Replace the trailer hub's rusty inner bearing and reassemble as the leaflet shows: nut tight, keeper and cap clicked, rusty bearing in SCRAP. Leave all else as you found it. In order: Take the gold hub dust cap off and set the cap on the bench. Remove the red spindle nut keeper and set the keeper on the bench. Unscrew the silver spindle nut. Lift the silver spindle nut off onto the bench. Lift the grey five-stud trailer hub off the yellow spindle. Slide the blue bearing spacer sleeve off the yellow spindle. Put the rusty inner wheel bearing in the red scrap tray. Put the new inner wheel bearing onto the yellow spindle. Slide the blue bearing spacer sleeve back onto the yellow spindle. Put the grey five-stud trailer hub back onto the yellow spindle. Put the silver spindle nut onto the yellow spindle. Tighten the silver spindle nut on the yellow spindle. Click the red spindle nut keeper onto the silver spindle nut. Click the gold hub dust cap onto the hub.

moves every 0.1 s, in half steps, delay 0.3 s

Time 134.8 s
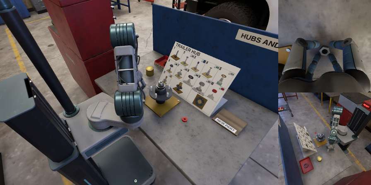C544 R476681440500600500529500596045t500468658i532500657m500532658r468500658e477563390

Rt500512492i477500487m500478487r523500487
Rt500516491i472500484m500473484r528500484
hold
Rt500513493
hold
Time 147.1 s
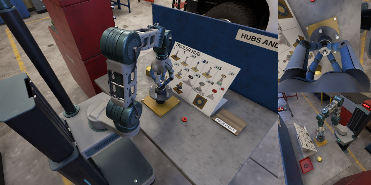C544 R517642411500600500412500548030t500476657i523500657m500525657r478500656e479554354

R497498501500614500500
R497498501500614500500
R498498503500614500500
R498498503502614501500
R499498502502614501500
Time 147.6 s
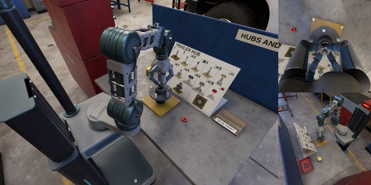C544 R517642411500600500497500600030t500476657i523500657m500525657r478500656e479554353

R499498502500614500500
R498498503500614500500m500472484r523500487
R499498502500614500500
R499498502500614500500
R501498503500614500500
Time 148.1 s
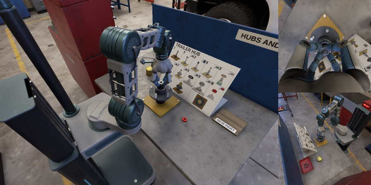C544 R517642411500600500584500554030t500476657i523500657m500525657r478500656e479554354

R501498503501614498500e502504494
R501498503501616498500
R499498502503616499500
R502498501502614501500
R500498500500614500500
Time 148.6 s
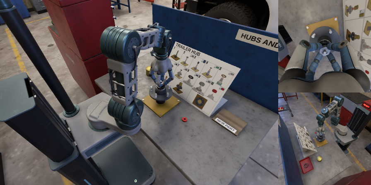C544 R516642411500600500589500455030t500476657i523500657m500525657r478500656e479554354

R500498500500614500500
R500498500500614500500
R500498500500608500500
R500498500500568500500
R500498500500526500500
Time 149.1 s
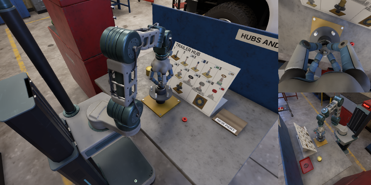C544 R516643411500600500507500400030t500476657i523500657m500525657r478500656e479554354

hold
hold
hold
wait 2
R498496499
hold
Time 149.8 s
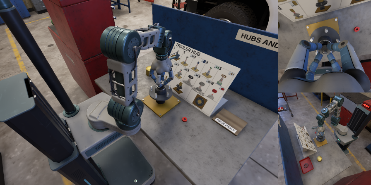C544 R516643411500600500467500406030t500476657i523500657m500525657r478500656e479554354

hold
Rt500510496i486500494m500485493r512500495
Rt500501500i499500500m500501500r499500500
Rt500498500i502500500m500502500r498500500
R500498500500498500500t500496500i504500500m500504500r496500500
Rt500492499i507500499m500507500r492500500
R500500500500492500500i508500499m500507500r492500500
R500500500500454500500i506500500m500503500r494500501
R500500500500414500500i503500501
R500500500500394500500r498500501
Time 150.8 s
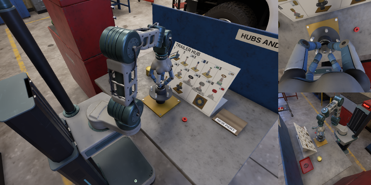C544 R516642411500600500468500405040t500471657i528500657m500530657r473500656e479554354

R500500500500388500500
R500500500500386500500
R500500500500386500500
R500500500500386500500
R500500500500386500500
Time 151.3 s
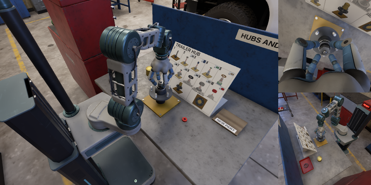C544 R516642411500600500538500407048t500466657i534500658m500533657r467500657e479554354

R500498500500386500500
R500498500500386500500
R500500500500386500500
R500500500500386500500
R500500500500386500500
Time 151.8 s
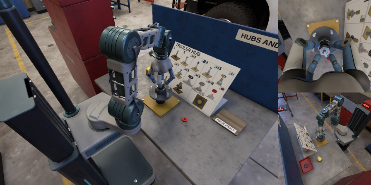C544 R516642411500600500599500485048t500466657i534500658m500533657r467500658e479554354

R500500500500386500500
R500500500500386500500
R500500500500386500500
R500500500501386498500
R500500500501386498500
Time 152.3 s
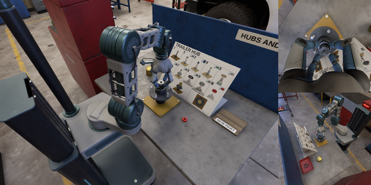C544 R516642411500600500563500577048t500466657i534500658m500533657r467500658e479553354

R500500500498386499500
R500500500498386499500
R499500502500386500500
R500500500500386500500
R500500500500386500500
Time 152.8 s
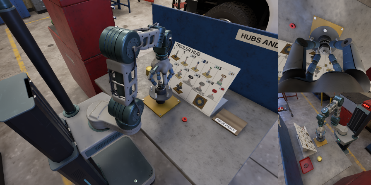C544 R516642411500600500466500594048t500466657i534500658m500533657r467500658e479553354

R500500500500386500500
R500498500501386498500
R500500500501386498500
R500500500500386500500
R500500500498394499500
